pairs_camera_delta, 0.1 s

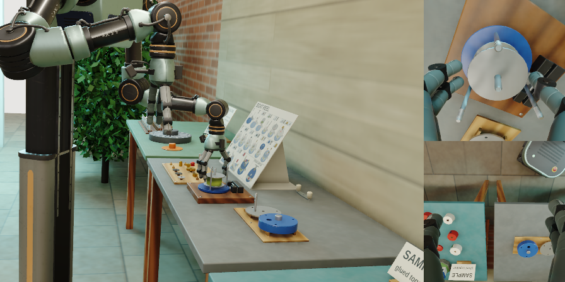R -118 -42 1157, -4 98 17, -30 -18 94, 126, tips 0 -75 146, 12 74 147, -12 74 147. L 7 118 1825, -6 98 18, 78 -6 63, 82, tips 0 52 146, 12 -47 147, -12 -47 147. Base. Camera 519, 7 -98 -18

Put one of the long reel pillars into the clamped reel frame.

R: position x=+0 y=+0 z=+0 thumb thumb_x=+0 thumb_y=+0 thumb_z=+0 index index_x=+0 index_y=+0 index_z=+0 middle middle_x=+0 middle_y=+0 middle_z=+0 | L: grip=-1 thumb thumb_x=+0 thumb_y=-3 thumb_z=+0 index index_x=+0 index_y=-2 index_z=+0 middle middle_x=+0 middle_y=-1 middle_z=+0 | base forward=+0 left=+0 turn_left=+0.0
